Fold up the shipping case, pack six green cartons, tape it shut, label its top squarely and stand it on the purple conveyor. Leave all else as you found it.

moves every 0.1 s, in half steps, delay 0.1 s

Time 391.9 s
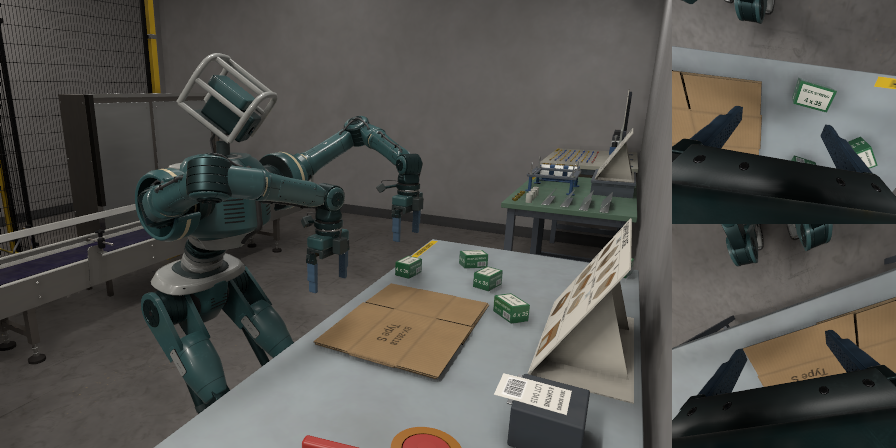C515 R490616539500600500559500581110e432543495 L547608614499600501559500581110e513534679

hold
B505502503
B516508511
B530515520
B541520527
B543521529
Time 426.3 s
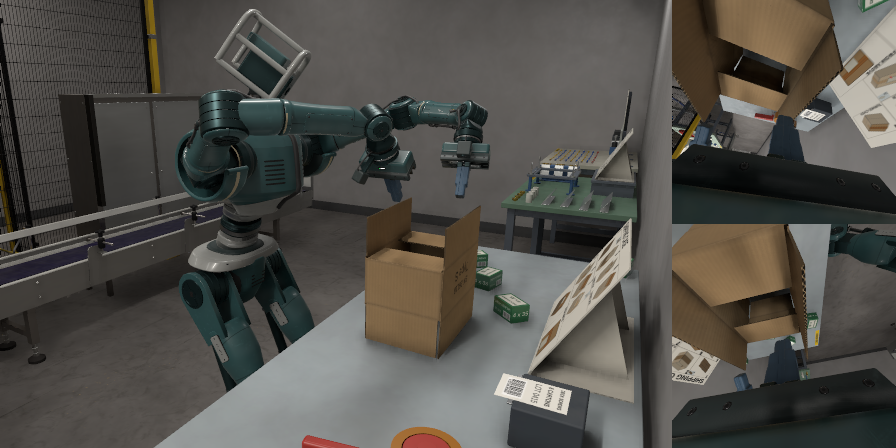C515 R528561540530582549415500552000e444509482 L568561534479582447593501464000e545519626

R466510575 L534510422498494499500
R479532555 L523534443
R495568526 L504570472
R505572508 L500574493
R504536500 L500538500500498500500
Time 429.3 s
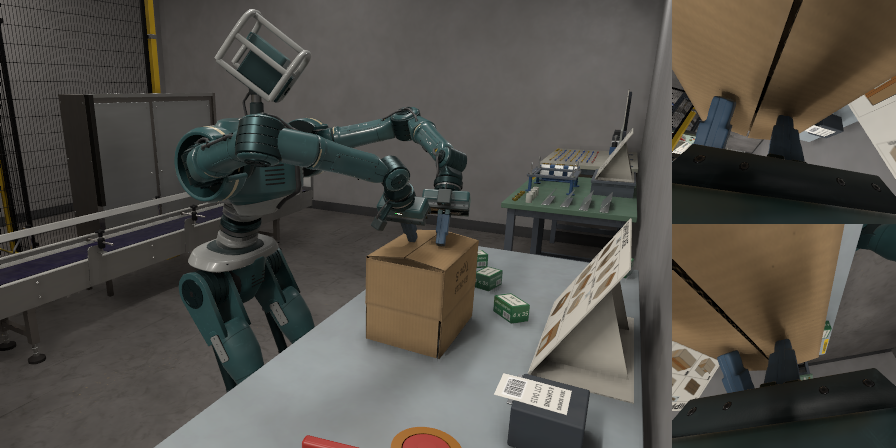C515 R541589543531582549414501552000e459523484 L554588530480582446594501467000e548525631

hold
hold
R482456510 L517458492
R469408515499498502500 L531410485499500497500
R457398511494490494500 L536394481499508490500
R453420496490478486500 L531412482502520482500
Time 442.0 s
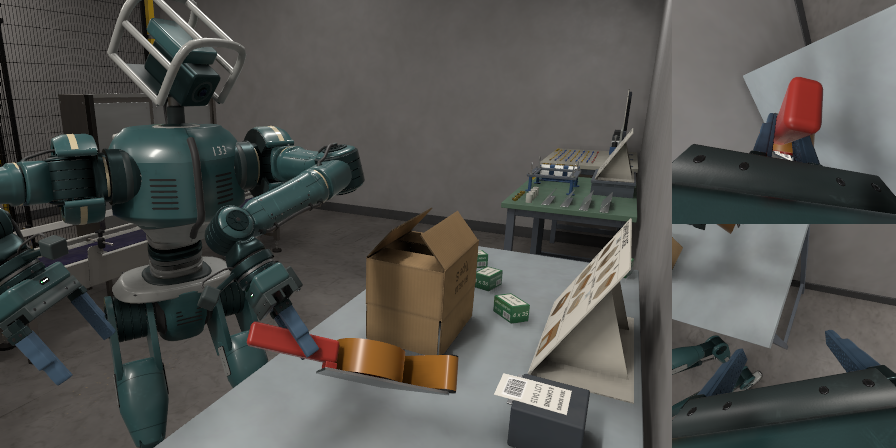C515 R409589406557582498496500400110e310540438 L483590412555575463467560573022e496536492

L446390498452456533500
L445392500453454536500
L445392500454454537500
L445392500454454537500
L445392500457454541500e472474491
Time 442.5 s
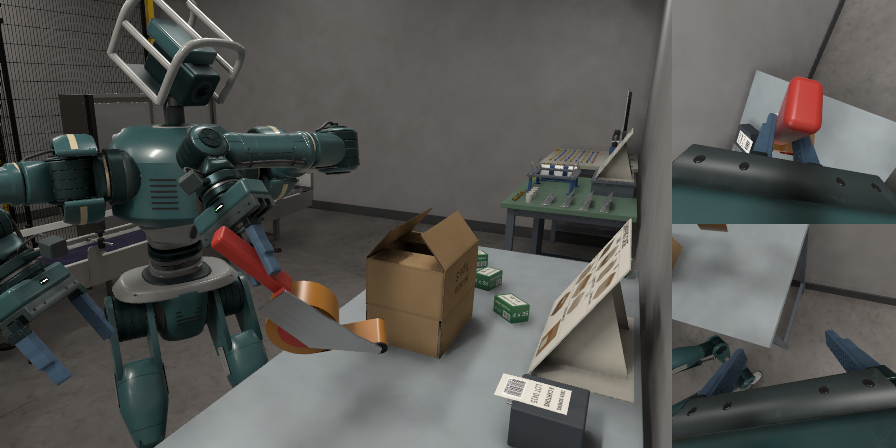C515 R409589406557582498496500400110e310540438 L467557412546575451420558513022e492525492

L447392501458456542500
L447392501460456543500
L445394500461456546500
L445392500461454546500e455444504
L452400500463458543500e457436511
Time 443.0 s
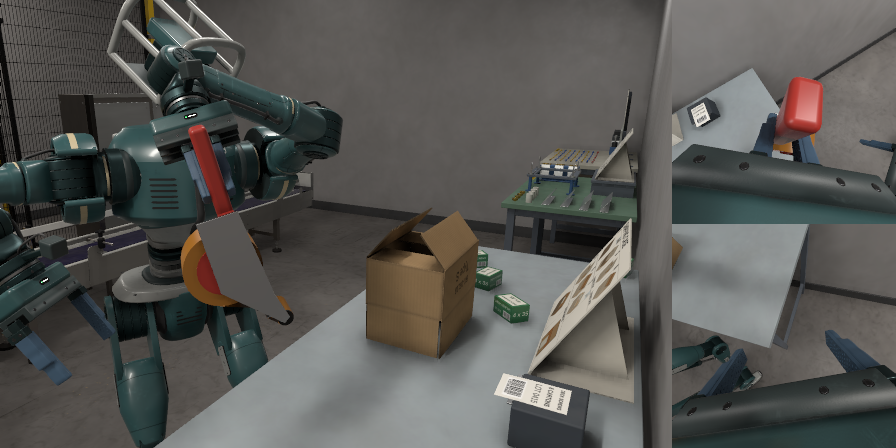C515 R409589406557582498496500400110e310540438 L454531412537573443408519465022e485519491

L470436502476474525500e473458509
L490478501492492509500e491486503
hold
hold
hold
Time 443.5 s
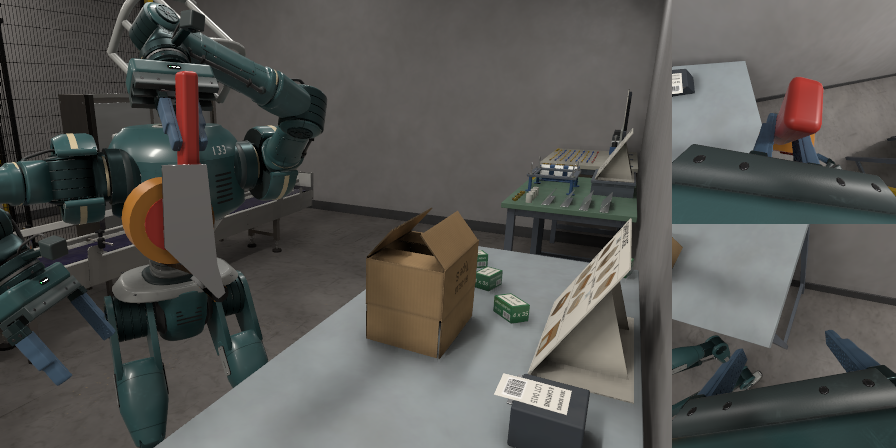C515 R409589406557582498496500400110e310540438 L447518412534571438416493446022e479510492

hold
B500501502
B499505506
B497510512
B496516518
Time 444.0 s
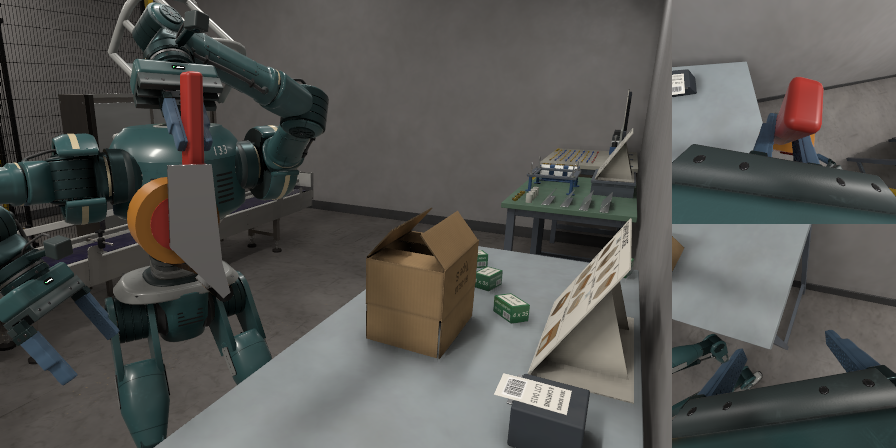C515 R412589406557582499497500400110e311540438 L449518413535570438417493445022e480510493

B495520524
B493524529
B492528533
B491532537
B491534540
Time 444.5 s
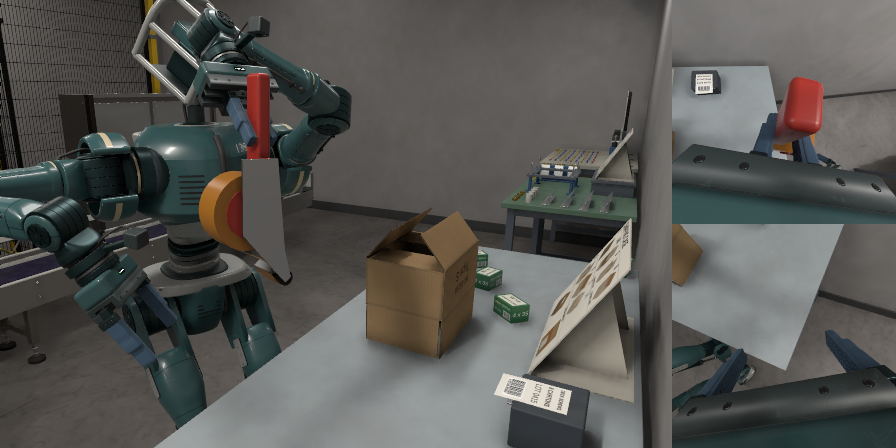C515 R434589418557582504508500400110e329540439 L471518429541570442423493437022e491510510

B490535542
B489535543
B489535543
B490535543
B491534541
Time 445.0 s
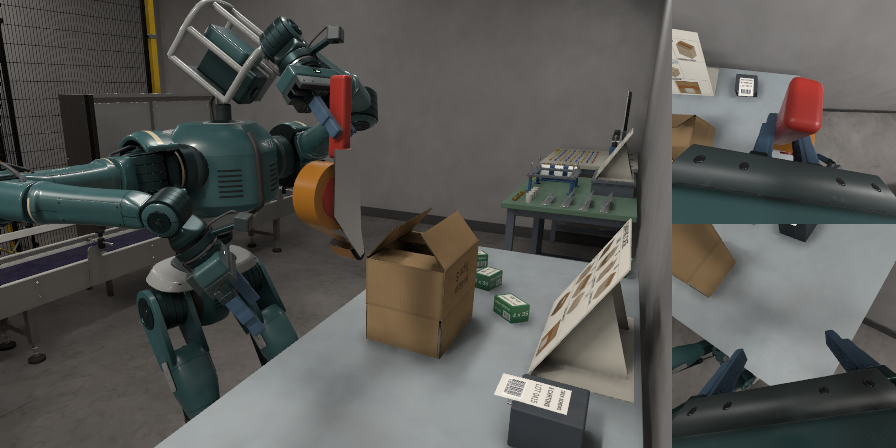C515 R465589441555582514524500403110e358540444 L500518458550570449434493425022e507510540

B491532538
B492529535
B493525530
B494521525
B495517520
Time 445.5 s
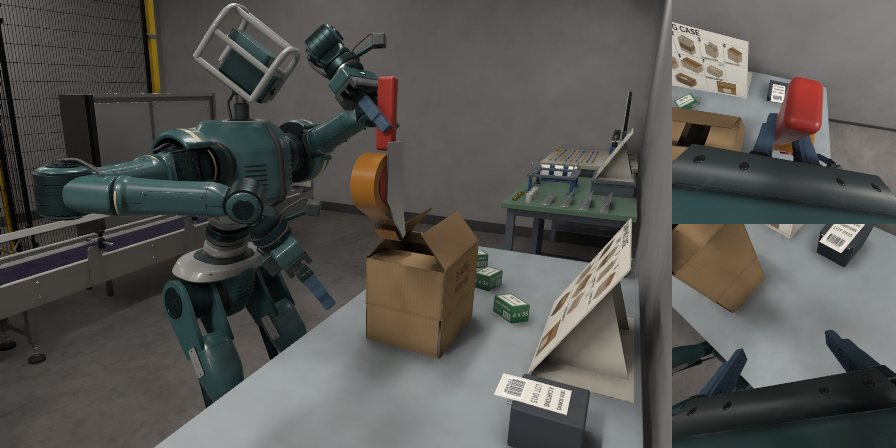C515 R488589463553582521537500407110e382540452 L521518484556570456444493417022e517510568

B497512514
B499506508
hold
hold
hold
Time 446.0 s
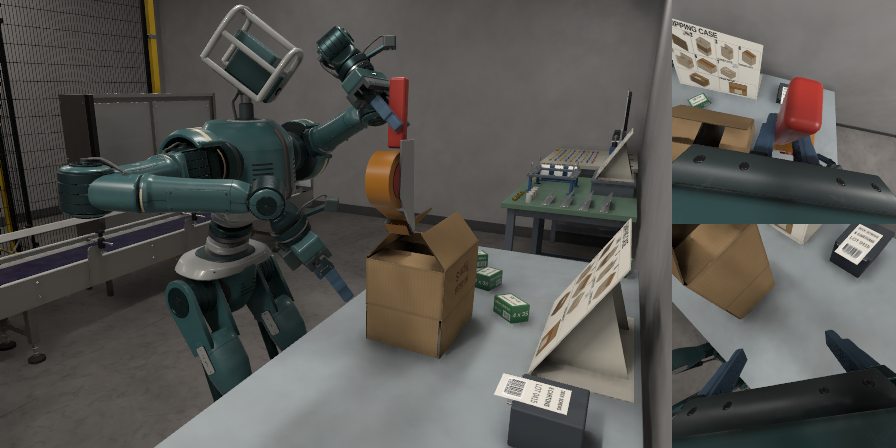C515 R494589469552582523540500408110e390540456 L525518491558570459448493415022e519510578

hold
hold
hold
R493470543501500498500 L504498500500498500500
R488438585 L508498503500496500500
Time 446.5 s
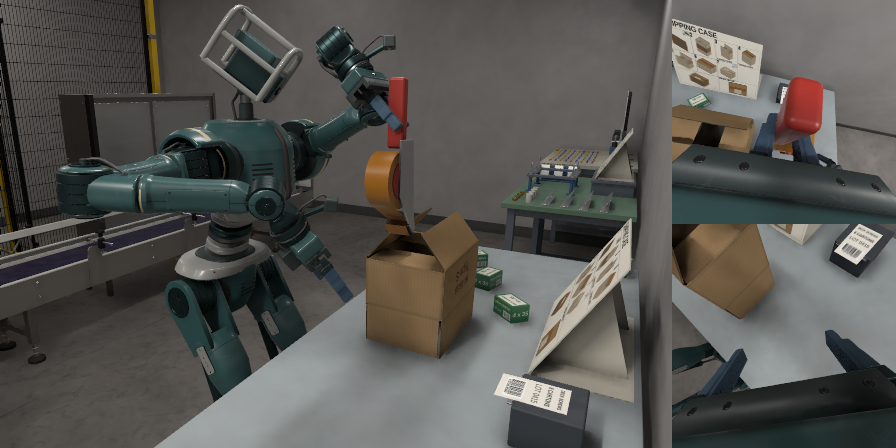C515 R494589470552582523540500408110e390540456 L526518491558571459448493415022e519510578

R485426600499500497500 L505496503
R485428600502500497500 L501496503497498501500
R485430600502498497500
R487430601
R496434605502498497500e548458495
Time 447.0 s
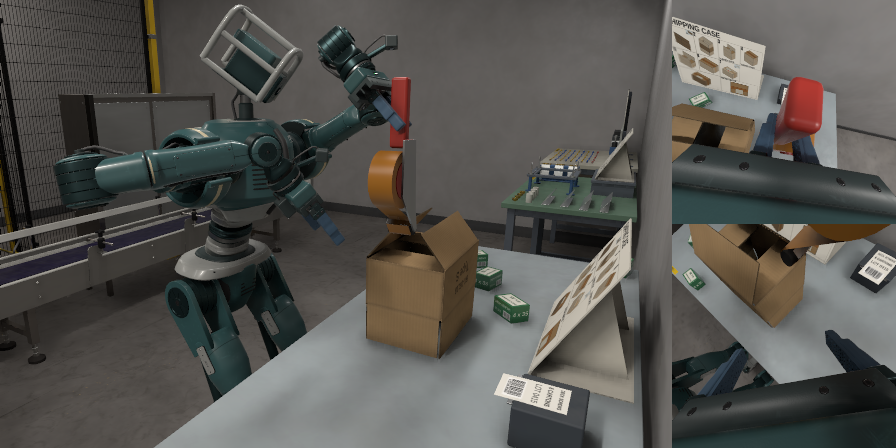C515 R490567500555580523540499408110e393535455 L527518492558571460450493414022e519510578

R509442608e569444497 L500498500
R530460608502500497500e596436503
R551476605502500497500e618436512
R571492596e631444523
R586502584504498498500e630460534
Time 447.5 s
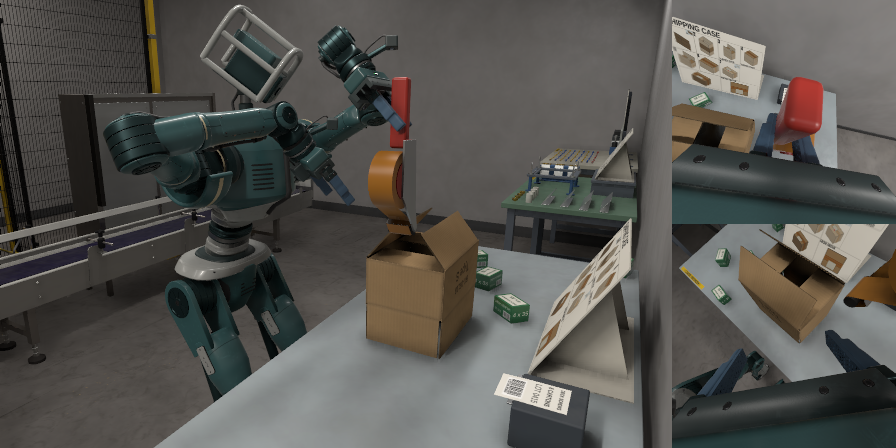C515 R498558526557579524541499409110e413521456 L527518492558571460450493414022e519510577

R600510570503500495500e621476541
R608514553503500495500e610494543
R615520539e599508543
R619524527502500497500e589516543
R621524523502500494500e582522546
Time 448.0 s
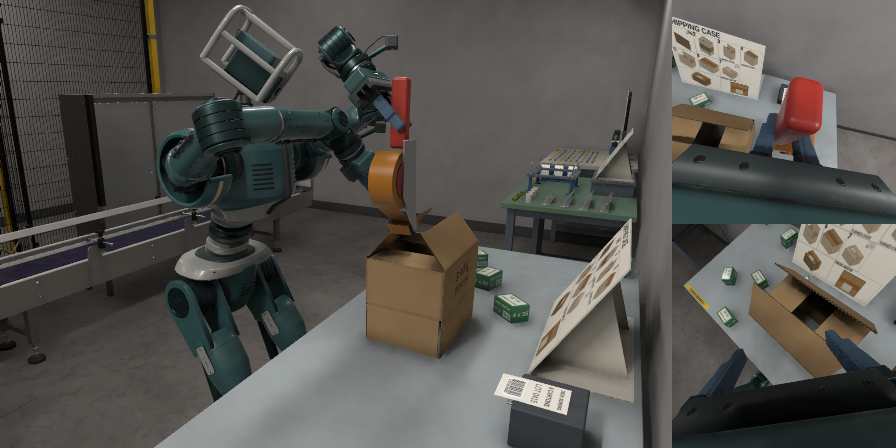C515 R527562542558577527541500409110e445515467 L527518492558571460450493414022e519510577

R620524521502500494500e578528548
R611524520e568528549
R596520514500500496500e556524546
R558512506
hold
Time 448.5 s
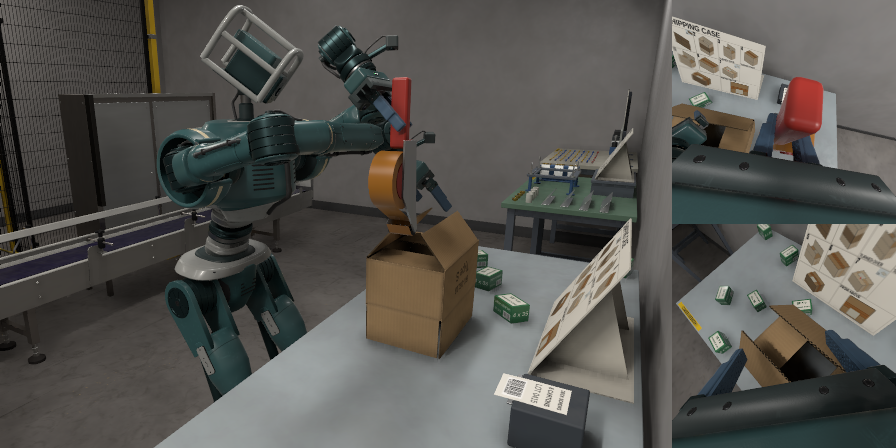C515 R555567547560575528542500409110e466522480 L527518492558571460450493414022e519510577

hold
hold
hold
hold
R501500498
hold
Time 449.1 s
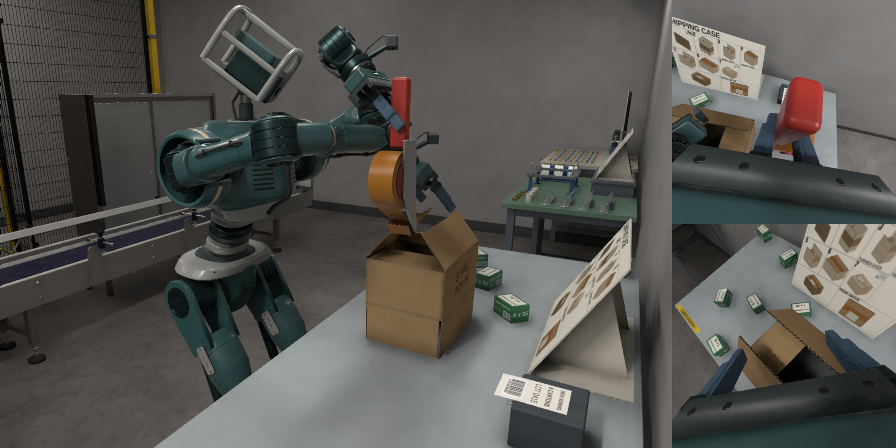C515 R556567547561575527542500409110e467522481 L527518492558571460450493414022e519510577

R501500498
hold
hold
hold
R497524501
R496548502500502500500
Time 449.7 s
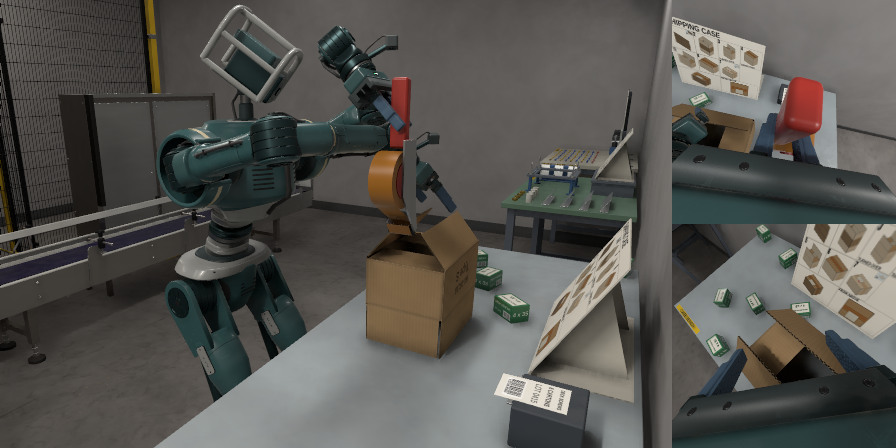C515 R556568547561574527542499409110e467522481 L527518492558571460450493414022e519510577

R496556502501506498500
R497554501502512497500 L499502502
R498556499503522495500 L498526503
R499556497503530492460 L500554504500502500500
R499548497502532489460 L503568507
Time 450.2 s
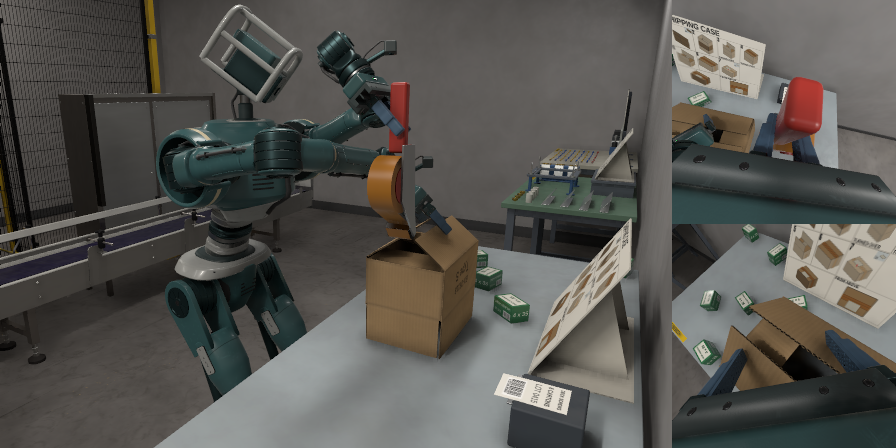C515 R555582547567572521530500405110e468528481 L526522492559570460449493414022e520511578

R501536498501532487460 L503568507
R500530496501532487460 L500566507
R502528494501530487500 L502568508
R500522496501518491500 L506566509
R499514497501508498500e504502505 L506564509
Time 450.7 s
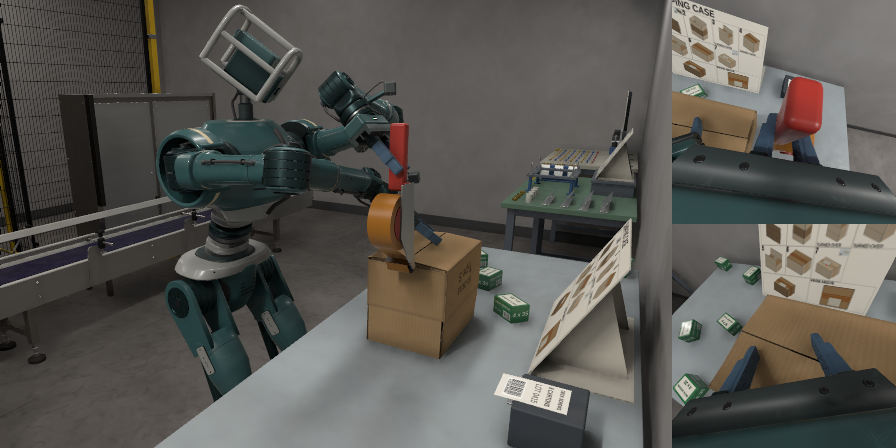C515 R555588546579561503504500400068e472536483 L527541494558570459449493414022e528521580

Re502494504 L505554508500500500500
R500508500 L503542507
L502522504
L501506503
hold
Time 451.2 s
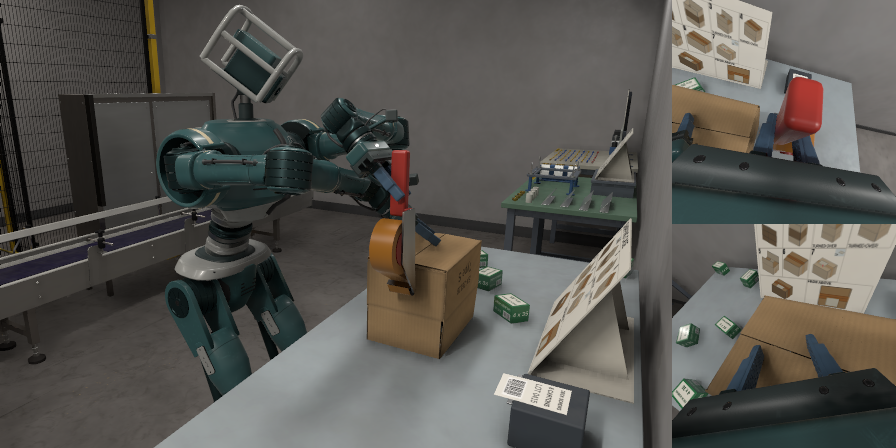C515 R555589546579561502502501400060e472536484 L528552496558570460449493414022e531528582

L500498500
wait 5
R503514495 L506498506
R505520492 L511498512
R505518492 L516498515
L516498515
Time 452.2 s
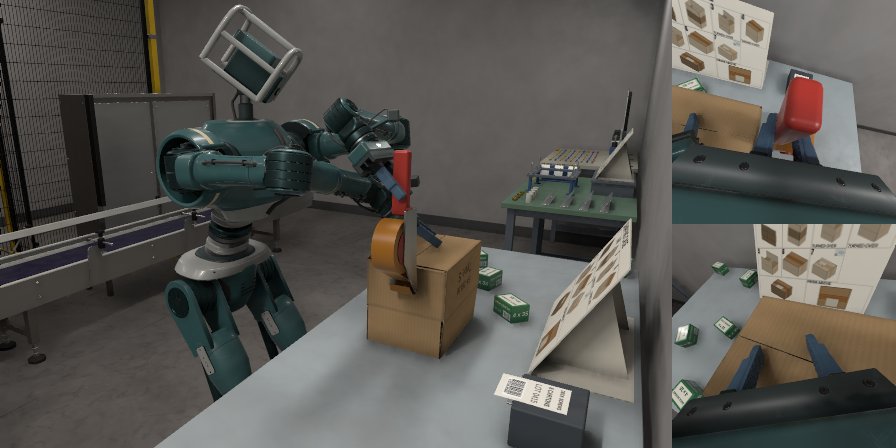C515 R556590545580560502502500400060e472537484 L530552498558571460449493414022e532528584

L515498514
L516498515
L513500513
R498514499500500504500
hold
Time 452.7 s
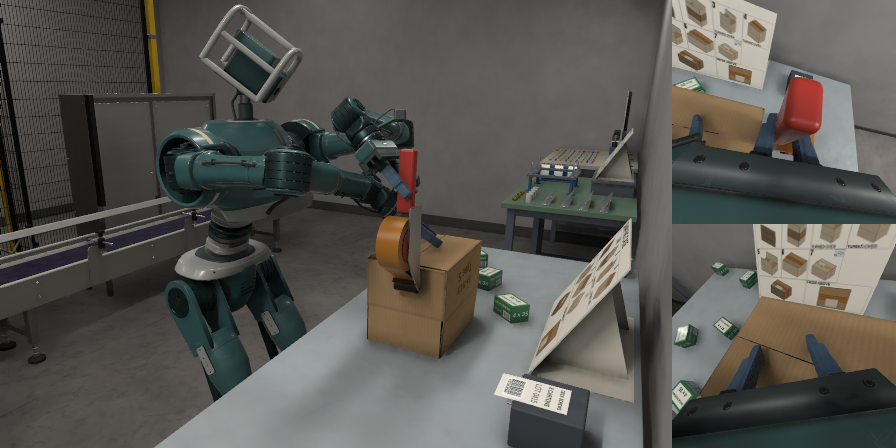C515 R556590545580560502502500400060e472537483 L532552500557570457449490415022e536529588

hold
R502518501 L504490505
R502520501 L506482506
R502522501 L506478506
R500522500 L506478506
L504480505
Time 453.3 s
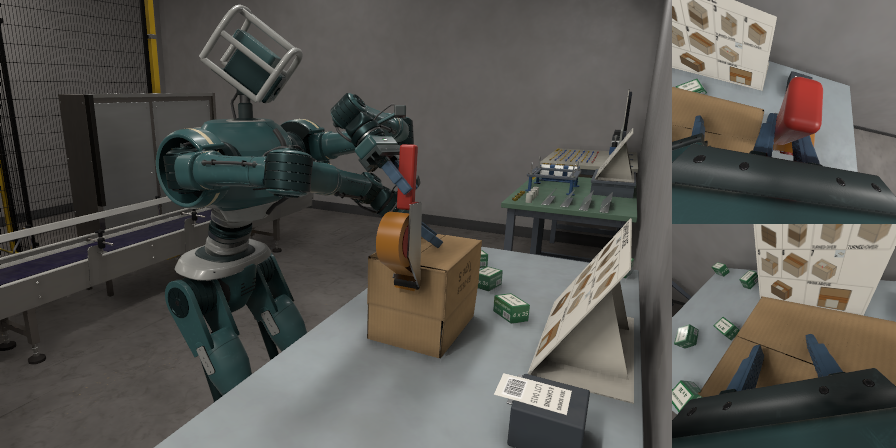C515 R556590545580560502502500400060e473538484 L532549500557570457449490415022e535528588

L504480505
L504480505
L507478504
L507478504
L506478506
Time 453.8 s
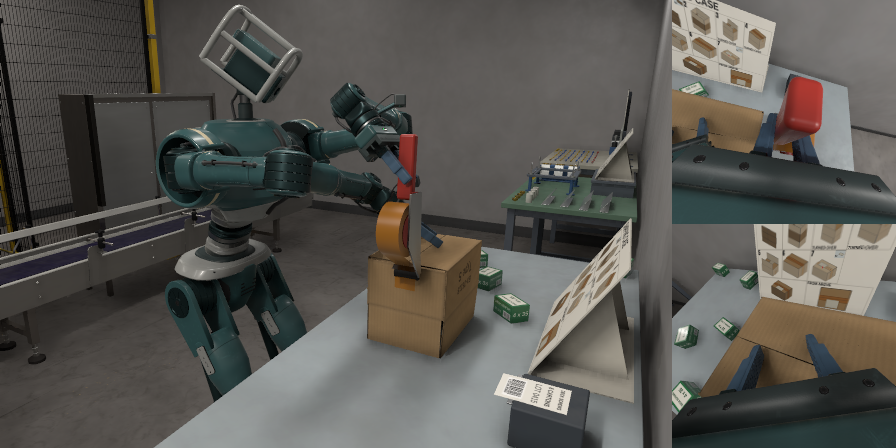C515 R557590545580560502502500400060e473538484 L532543500557570457449490415022e534525588

L504480505
L506480506
L507476507
L508474510501500498500
L510480514496500502500
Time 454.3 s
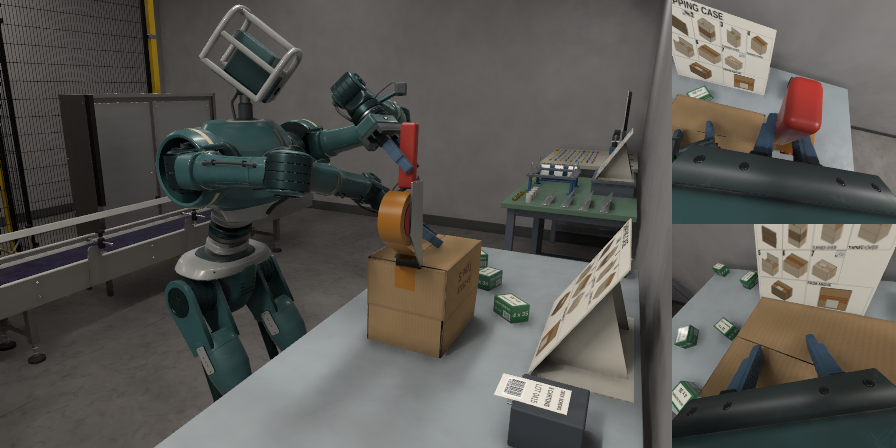C515 R557590546580560502502500400060e473538484 L533538501558571459449492414022e533522588

L512490518
L510506514496500502500
L504518505
L503514499
hold
